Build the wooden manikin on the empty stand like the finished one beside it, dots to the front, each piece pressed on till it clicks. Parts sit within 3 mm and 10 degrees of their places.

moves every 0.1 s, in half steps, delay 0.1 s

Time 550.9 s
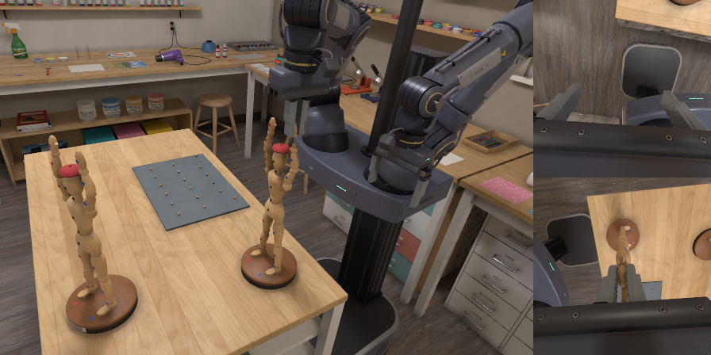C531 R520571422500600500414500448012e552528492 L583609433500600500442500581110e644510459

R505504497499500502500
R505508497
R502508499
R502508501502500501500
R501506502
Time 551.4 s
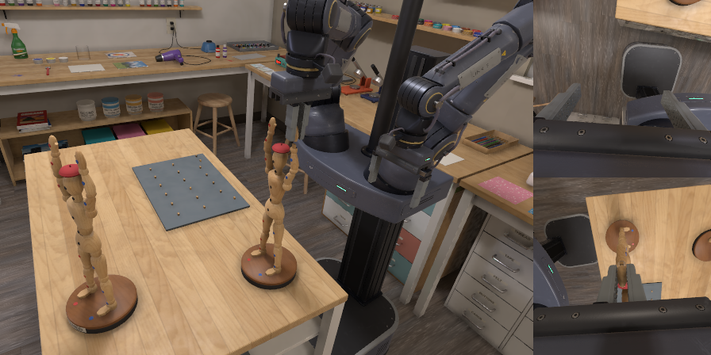C531 R521573421499600500414499448012e553528491 L583609433500600500442500581110e644510459

R501506502
R501506504
R501508504
R499508504
R499510502e509504496
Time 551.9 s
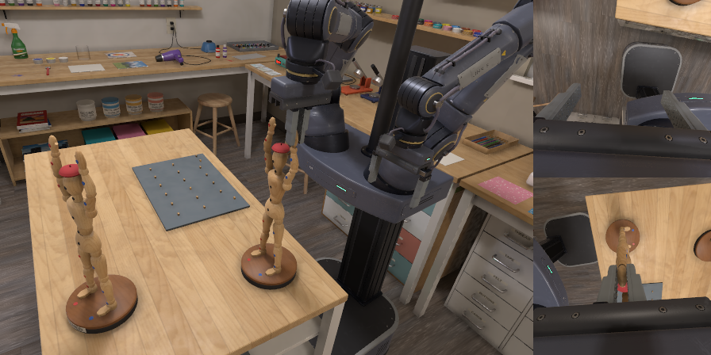C531 R521575421499600501414500448012e554529491 L583609433500600500442500581110e644510459

R501510502
hold
hold
hold
R499510504500500500500
R501516502
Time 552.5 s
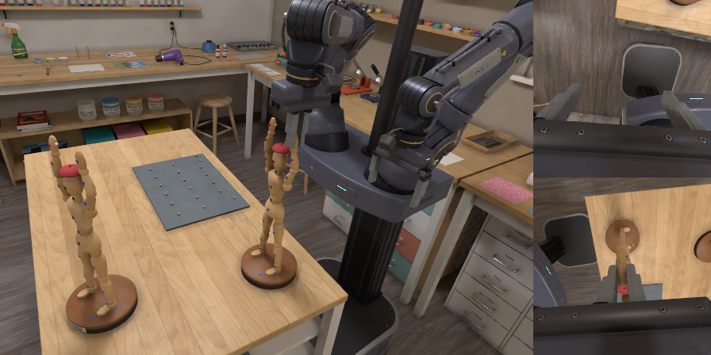C531 R521576421499600501415500448012e555529490 L583609433500600500442500581110e644509459

R501520502
R499522504
R499522504
hold
hold
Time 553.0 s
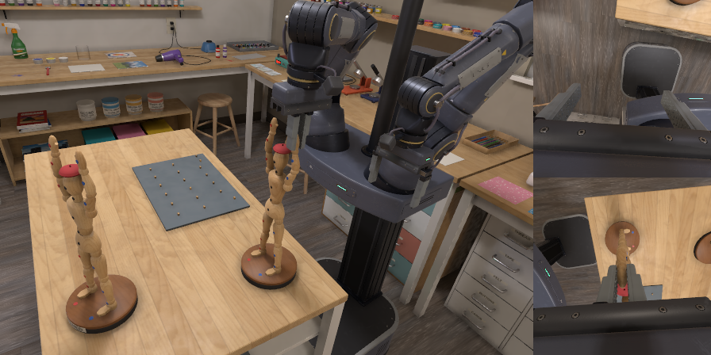C531 R522577420499600500415499448012e556529491 L583609433500600500442500581110e644509459

hold
R496504505
R496494505
R497494503
R501494504
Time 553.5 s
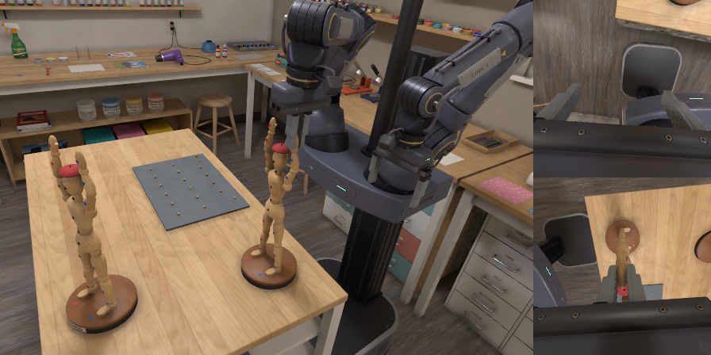C531 R521577421499600501414500448012e555529490 L583609433500600500442500581110e644509459

hold
hold
hold
R499494502500500500517
hold
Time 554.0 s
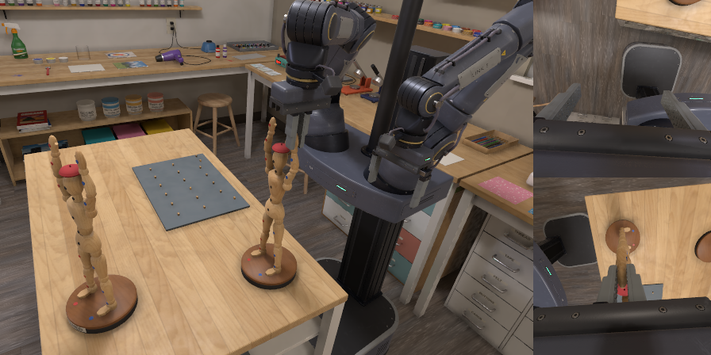C531 R521577421499600501414500448012e555529490 L583609433500600500442500581110e644509459

hold
hold
hold
R501500504
hold
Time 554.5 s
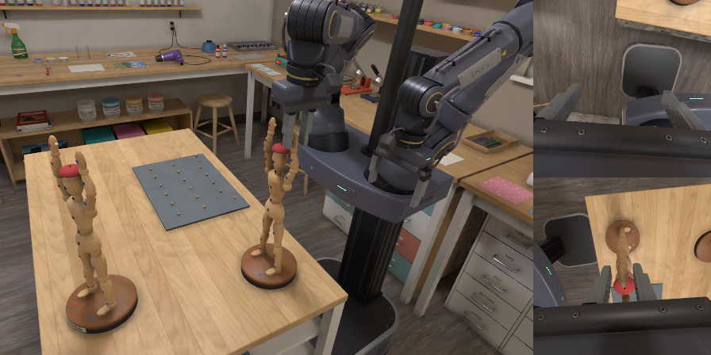C531 R521576421499600501415500448029e555529490 L583609433500600500442500581110e644509459

hold
hold
R501490504500500500540
R501478504500500500540
R499464504498500499540
R502450509498500499540
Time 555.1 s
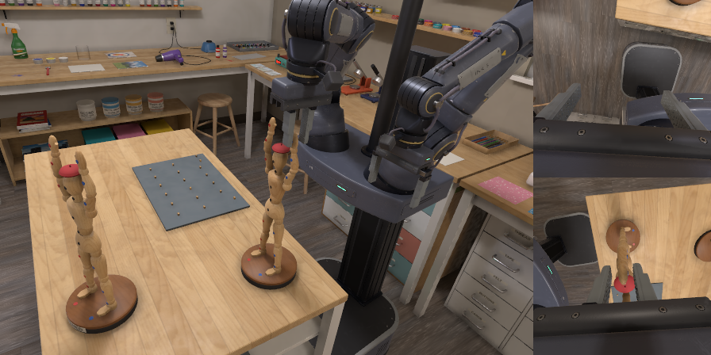C531 R521574421499600501415500448029e554529490 L583609433500600500442500581110e644509459

R507442527500500500540
R511438549500500500540
R516448569500500500540
R520460584500500500534
R521474587
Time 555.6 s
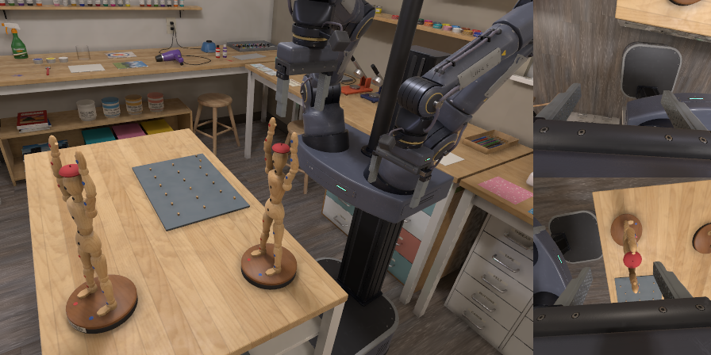C531 R523560430499600501414500448090e556521498 L583609433500600500442500581110e644509459

R521486583e542460574
R517496571
R513504558
R508512538
R505514520
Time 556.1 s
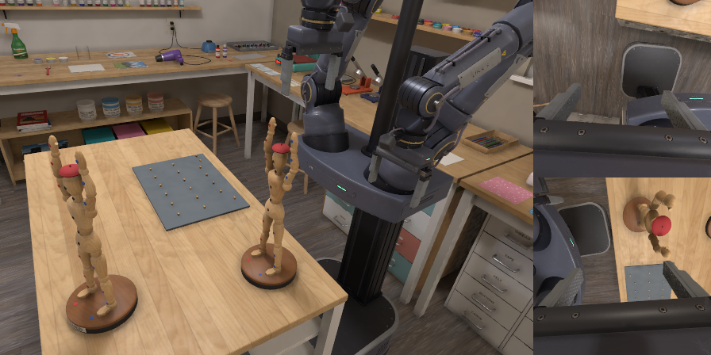C531 R528557450499600500414500448110e566510518 L583609433500600500442500581110e644510459

R502508509
hold
hold
hold
hold
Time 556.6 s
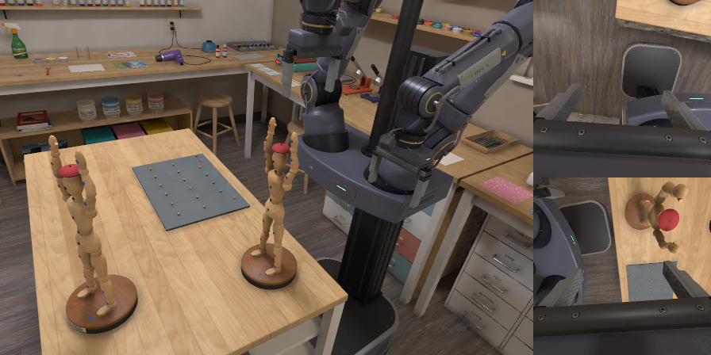C531 R529559452499600501414500448110e567510520 L583609433500600500442500581110e644510459

hold
hold
hold
hold
hold
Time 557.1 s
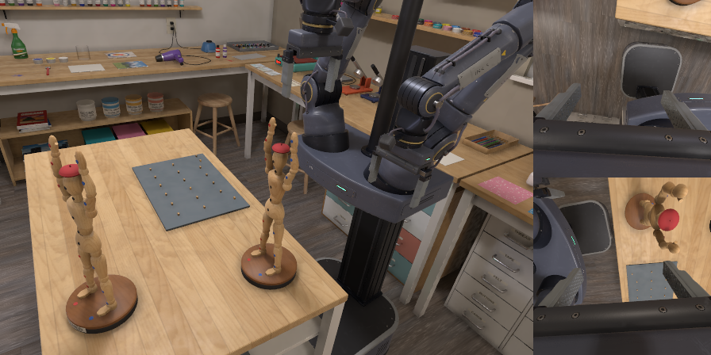C531 R529559452499600501414500448110e567510520 L583609433500600500442500581110e644510459

done
